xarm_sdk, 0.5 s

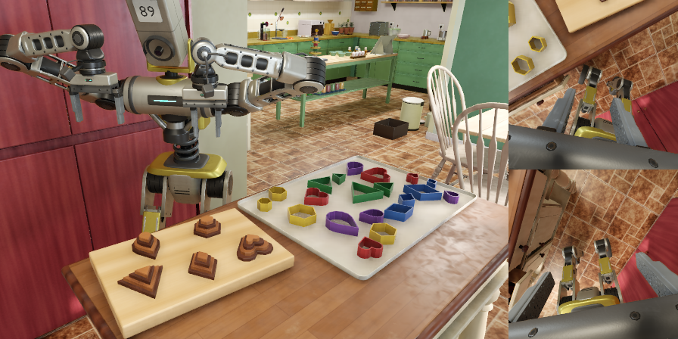R 325 -106 252, 0 0 -100, 0 -100 0, 110. L 309 188 226, -4 -1 -100, 13 -99 0, 48. Base. Camera 1271 460 546, -91 -13 -40, -15 99 1
right.set_servo_cartesian([324.6, -106.4, 252.4, -179.9, 0.0, 0.0])
right.set_gripper_position(850)
left.set_servo_cartesian([309.1, 188.3, 225.6, 180.0, 2.2, 7.4])
left.set_gripper_position(370)
base.move(0.0, 0.0, 0.0)

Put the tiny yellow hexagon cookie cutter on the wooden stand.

right.set_servo_cartesian([324.7, -106.3, 252.3, -180.0, 0.0, 0.0])
left.set_servo_cartesian([307.3, 278.8, 130.9, 180.0, 7.0, 23.3])
base.move(-0.3, 0.0, 0.0)
